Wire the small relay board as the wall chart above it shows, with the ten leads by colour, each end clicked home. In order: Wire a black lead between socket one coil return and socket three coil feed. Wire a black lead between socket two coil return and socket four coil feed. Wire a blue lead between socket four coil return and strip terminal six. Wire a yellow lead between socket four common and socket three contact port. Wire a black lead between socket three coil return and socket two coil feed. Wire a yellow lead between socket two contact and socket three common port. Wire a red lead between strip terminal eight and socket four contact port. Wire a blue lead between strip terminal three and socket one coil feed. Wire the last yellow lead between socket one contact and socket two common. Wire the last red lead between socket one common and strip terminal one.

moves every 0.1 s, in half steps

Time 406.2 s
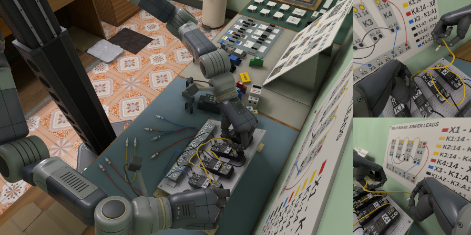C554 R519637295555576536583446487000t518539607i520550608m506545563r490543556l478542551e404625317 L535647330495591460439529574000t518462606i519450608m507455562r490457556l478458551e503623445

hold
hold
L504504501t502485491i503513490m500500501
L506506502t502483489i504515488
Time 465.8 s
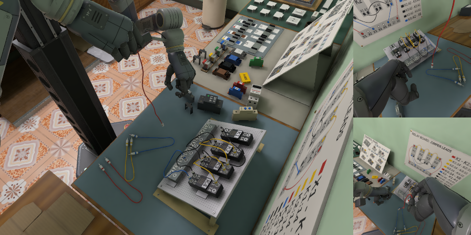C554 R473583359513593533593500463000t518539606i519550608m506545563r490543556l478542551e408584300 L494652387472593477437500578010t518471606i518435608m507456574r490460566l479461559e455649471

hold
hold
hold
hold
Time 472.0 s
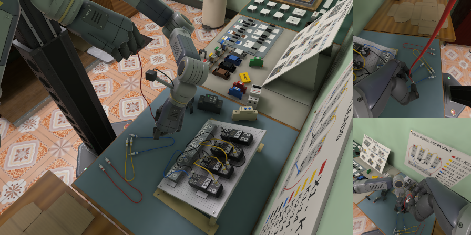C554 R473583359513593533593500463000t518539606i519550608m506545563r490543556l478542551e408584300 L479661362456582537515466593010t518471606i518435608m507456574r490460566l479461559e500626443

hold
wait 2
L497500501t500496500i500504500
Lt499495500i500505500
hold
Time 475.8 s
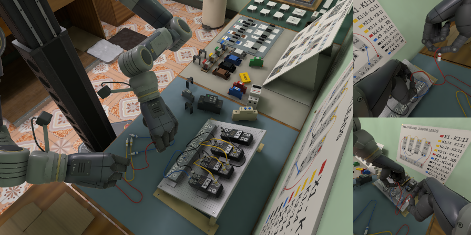C554 R462639314542584534591464478000t518539606i519550608m506545563r490543556l478542551e362643340 L484646331503597477450521584000t518463606i520449608m507455565r490458558l478459553e497627435

R491576450497494486500 L517544476482476481500
R495578454496494488500 L518548479482478481500l500500501
R500576458498496489500 L515542482485484484500
R507570464497496490500 L514536486490488488500
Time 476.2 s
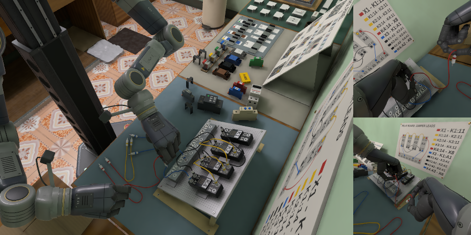C554 R462656304548580535587455482000t518539606i519550608m506545563r490543556l478542551e364645345 L488656325519593467443537573000t518463606i520449608m507455566r490458559l478459554e490633435

R511556476 L514532490r500500499l501500500e491506497
R511538487 L513532494m500500499l501500499e498500499
R506518496498500499500 L510518497498498499500r500499499
Ll500500499
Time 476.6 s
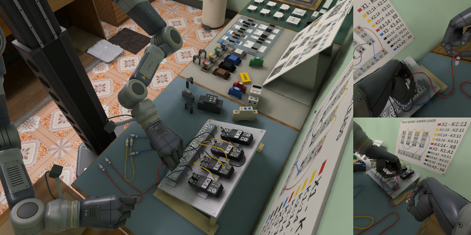C554 R464663301549580534587453483000t518539606i519550608m506545563r490543556l478542551e366645343 L491661324521592466442539571000t518463606i520449608m507455565r490458558l479459553e489634435

R499498504
hold
hold
hold
R501498504 L501498504
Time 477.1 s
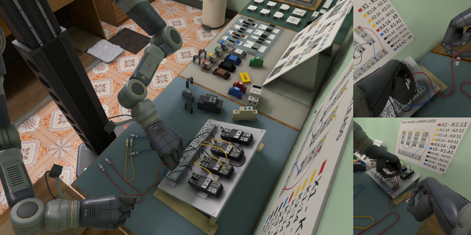C554 R464663301549580534587453483000t518539606i519550608m506545563r490543556l478542551e366645343 L491661324521592466442540571000t518463606i520449608m507455565r490458558l478459552e488634435

L501498504
R501498504
hold
hold
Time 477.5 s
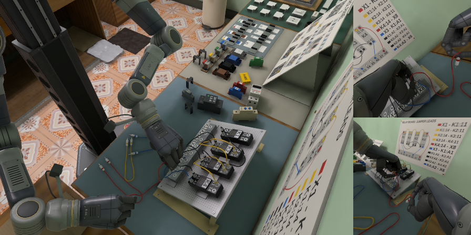C554 R464663302549580534587453483000t518539606i519550608m506545563r490543556l478542551e366645344 L491661324521592466442540571000t518463606i520449608m507455565r490458558l478459552e488634435

hold
R499498502
hold
hold
hold
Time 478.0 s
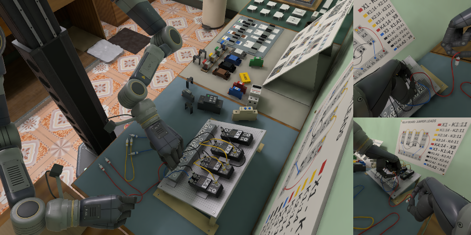C554 R464663301549580534587453483000t518539606i519550608m506545563r490543556l478542551e366645343 L491661324521592466442540571000t518463606i520449608m507455565r490458558l478459552e488634435

hold
hold
hold
hold
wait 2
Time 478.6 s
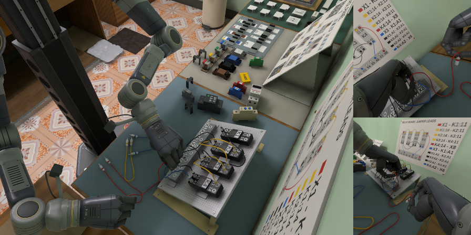C554 R464663301549580534587453483000t518539606i519550608m506545563r490543556l478542551e366645343 L491661324521592466442540571000t518463606i520449608m507455565r490458558l478459552e488634435

L502502501500500494500
L502504501500498489500
L502506501500496489500
L500506500500496489500
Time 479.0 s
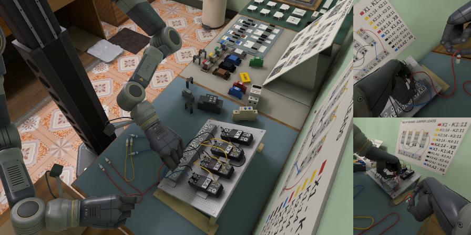C554 R464663301549580534587453483000t518539606i519550608m506545563r490543556l478542551e366645343 L492662324527590467443543570000t518463606i520449608m507455565r490458558l478459552e488635434

hold
hold
hold
hold
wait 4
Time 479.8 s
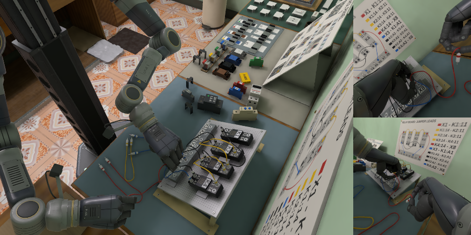C554 R464663301549580534587453483000t518539606i519550608m506545563r490543556l478542551e366645343 L492663323530590467444544570000t518463606i520449608m507455565r490458558l478459552e487635434

hold
hold
hold
hold
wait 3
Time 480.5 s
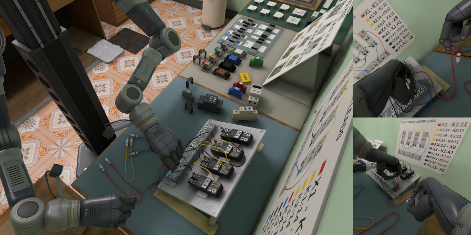C554 R464663301549580534587453483000t518539606i519550608m506545563r490543556l478542551e366645343 L492662323530590467444544570000t518463606i520449608m507455565r490458558l478459552e487635434

hold
hold
hold
L501502503
L504506501
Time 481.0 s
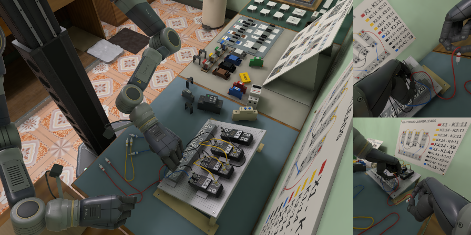C554 R464663301549580534587453483000t518539606i519550608m506545563r490543556l478542551e366645343 L492663323530590467444544570000t518463606i520449608m507455565r490458558l478459552e487635434

L504506501
L502504501
Rt501509495 L502508501
L504510501
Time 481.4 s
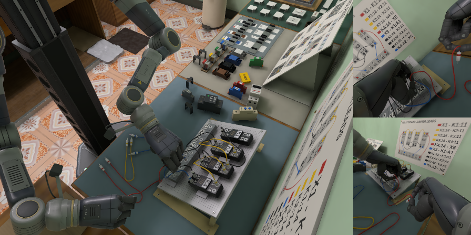C554 R464663302549580534587453483000t518539606i519550608m506545563r490543556l478542551e366645343 L492664323530589467444545570000t518463606i520450607m507455565r490458558l478459552e487635434

Lm500500501r500501501l500500501
Lm500501502
Lr500501502l501501502
Lm500501502
Lr500500502
L506510502m500500502l500500501
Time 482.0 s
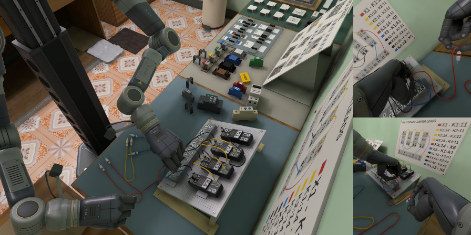C554 R464663302549580534587453483000t518539606i519550608m506545563r490543556l478542551e366645343 L492664323530589467444545570000t518463606i520450607m507457568r490459560l479460554e487635434

L508514501r500500502l500500501
L508516501m500500502l500500501
L508518501
L510520502l500500501
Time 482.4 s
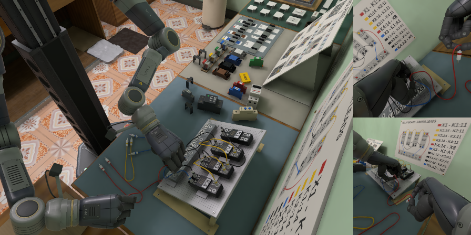C554 R464663302550580534587453483000t518539606i519550608m506545563r490543556l478542551e366645343 L493665323530589466444545570000t518463605i520450606m507457570r490459562l479460556e487635434

L512522502
L512522502
L512520502
L508520501
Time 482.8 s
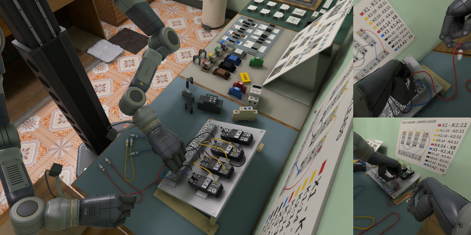C554 R464663302550580534587453483000t518539606i519550608m506545563r490543556l478542551e366645343 L493665323530589466444545570000t518463605i520450606m507457570r490459562l478460556e487635434

L504520499
L506522502
L507522505
L505516504
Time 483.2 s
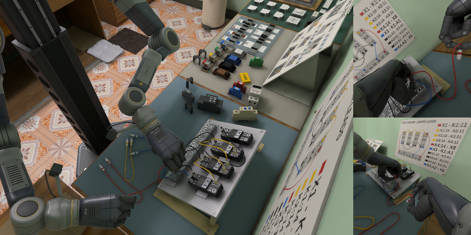C554 R464663302550580534587453483000t518539606i519550608m506545563r490543556l478542551e366645343 L493665323530589466444545570000t518463605i520450605m507457570r490459562l478460556e487636434

L506512502
L506510500
hold
hold
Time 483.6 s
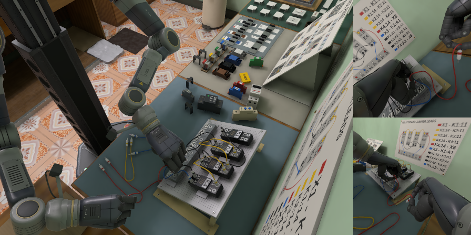C554 R464663302549580534587453483000t518539606i519550608m506545563r490543556l478542551e366645343 L493665323530589466444545570000t518463605i520450606m507457570r490459562l478460556e487636434

L504514501
hold
L506520502
L508524501
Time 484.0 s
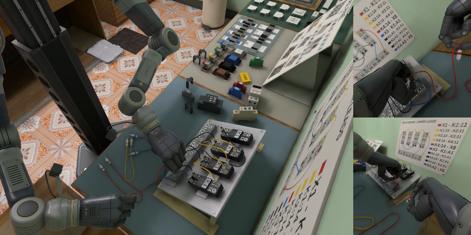C554 R464663302549580534587453483000t518539606i519550608m506545563r490543556l478542551e366645343 L493665323530589466444545570000t518463605i520450606m507457570r490459562l478460556e487636434

L512528502
L515532501e503498499
L515536501
L515534499
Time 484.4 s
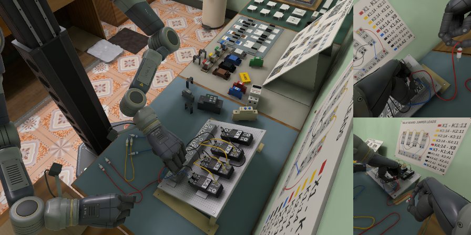C554 R463663302550580534587453483000t518539606i519550608m506545563r490543556l478542551e366645343 L493666322530589465445546570000t518463604i520450605m507457570r490459562l478460556e487635434

L516538502
L519540500
L521540501
R505502498502500501500 L521538501
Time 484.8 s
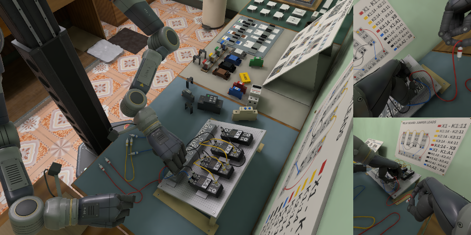C554 R463662302550580534587453483000t518539606i519550608m506545563r490543556l478542551e366645343 L493667322530589465445546570000t517464605i520450603m507457570r490459562l478460556e487635434

L519538500
L515538499
L515540501
L516538504
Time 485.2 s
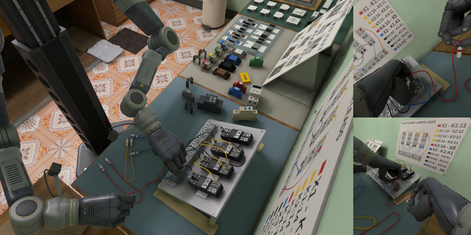C554 R463662302550580535587453483000t518539606i519550608m506545563r490543556l478542551e366645343 L493667322530589465445546570000t517464605i520450603m507457570r490459562l478460556e487635434

L513532505
L509522503
L508514503
L504508501
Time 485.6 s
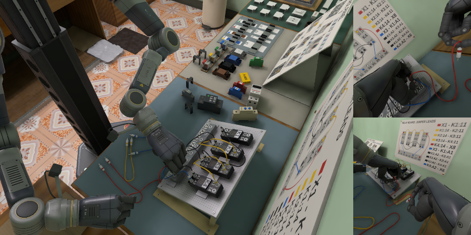C554 R464663302550580535587453483000t518539606i519550608m506545563r490543556l478542551e366645343 L493666322530589466444545570000t517465606i520450604m507457570r490459562l478460556e487635434

L503508503
hold
hold
L501502503
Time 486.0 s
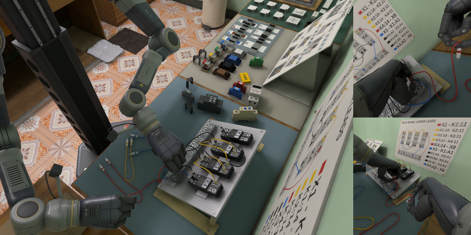C554 R464663301549580535587453483000t518539606i519550608m506545563r490543556l478542551e366645343 L493666322530589467444545570000t517465607i520451605m507457570r490459562l478460556e487635434

L499496504i500502501
L499496504t501497498i499498501m500500501r500501501l501501501
Lt501502499i498491502m500500503r500500502l500500502
Lt501505501i498486502m499500504r500501503
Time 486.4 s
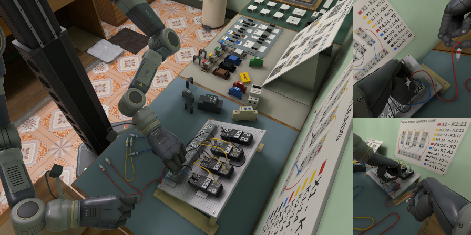C554 R464663301549580535587454483000t518539606i519550608m506545563r490543556l478542551e366645343 L493666323530590467444544570000t517465606i519447607m507457572r490459564l479460558e487635434

Lt501506501i498486502m499500502l500500502
Lt500504500i499492500m500500502
L499498502m500500501r500500501
hold
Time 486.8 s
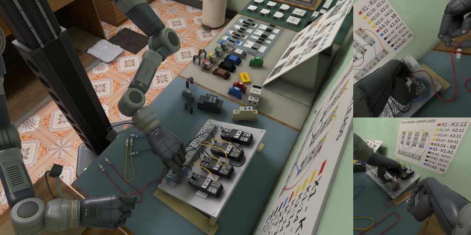C554 R464663301549580535587454483000t518539606i519550608m506545563r490543556l478542551e366645343 L493666323530590467444544570008t518469606i518436607m506457574r490460566l479461559e487635434

R501496504498500499500 L501496504t500501500
R509476510496504501500e494498498 L507484515
R522452516491508501500 L513472528
R535430521484512503500 L524462534501500498500e518496528
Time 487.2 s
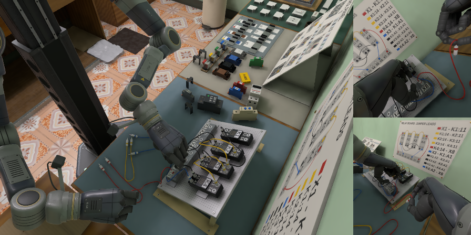C554 R467656303550582529587453482000t518539606i519550608m506545563r490543556l478542551e366645343 L495661326530590467444545570009t518470606i518436607m506457574r490460566l479461559e487636437

R545418527482514504500 L531456532500502494500e524490528
R559420524482516504500 L546446532502504490500
R572430520480518503500 L557440529502504488500
R583444517480518503500 L573442528501504485500
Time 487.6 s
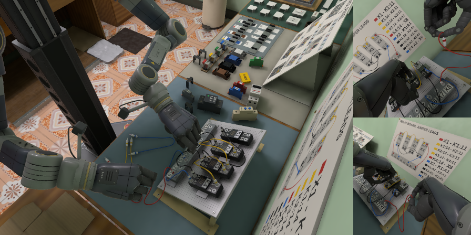C554 R481640307550586510586453478000t518539606i519550608m506545563r490543556l478542551e368642336 L506650332536587467449548572009t518470606i518436607m506457574r490460566l479461559e493633443

R593454514480518501500 L582450527501504485500e536474534
R598462512480516501500 L589464526501504485500e536470536
R597472508480518501500 L592474523501504485500e530472534
R593498502480518501500 L595480520499504485500e527472531
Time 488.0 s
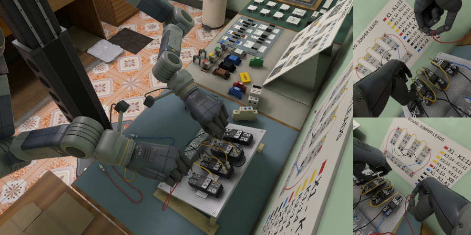C554 R502633308548587492584451475000t518539606i519550608m506545563r490543556l478542551e383637325 L526642337544583467457552574009t518470606i518436607m506457574r490460566l479461559e500627451

R585526495482518502500 L595482520499504485500
R565542490484514503500 L587484519500502487500
R545544488489510502500 L575484516500502487500
R524542487 L555486512501502492500
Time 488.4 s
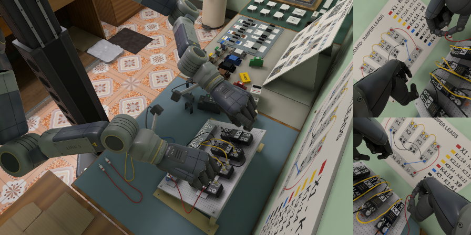C554 R516641306545587479582450473000t518539606i519550608m506545563r490543556l478542551e396636325 L545639341551579466464556575009t518470606i518436607m506457574r490460566l479461559e505622456

R512538490 L535490508500502494500
R505522493 L518494504
R498508499
hold
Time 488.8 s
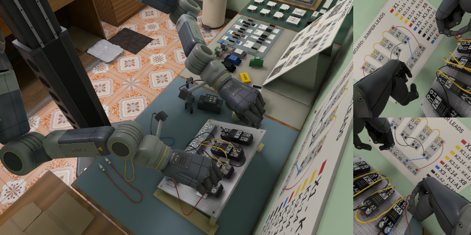C554 R517645305545587479582450472000t518539606i519550608m506545563r490543556l478542551e397637327 L549638342553578466465556575009t518470606i518436607m506457574r490460566l479461559e506620457

hold
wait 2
R498500499 L496500501
hold
R496498499 L496500501
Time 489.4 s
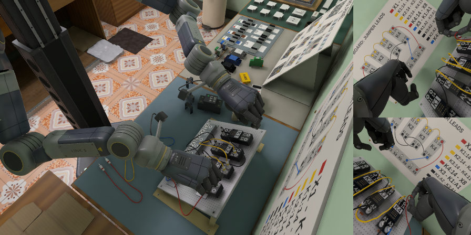C554 R517645304545587479582450472000t518539606i519550608m506545563r490543556l478542551e397637327 L548638341553578466465557575009t518470606i518436607m506457574r490460566l479461559e506620457

hold
L497498501
hold
hold
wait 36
